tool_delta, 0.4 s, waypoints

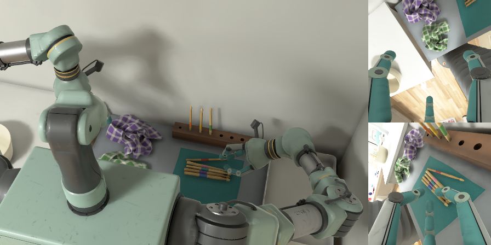R 139 1122 803, -76 62 20, 60 79 -15, 24, tips 0 -20 146, 17 10 146, -17 10 147. L -279 889 787, 0 100 0, 97 0 -24, 142, tips 0 82 147, 71 -41 147, -71 -41 147. Camera 1205, 0 76 65, 100 0 0

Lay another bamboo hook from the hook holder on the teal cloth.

R519452484472490457501t500501500i499500500m500500500 L500500500
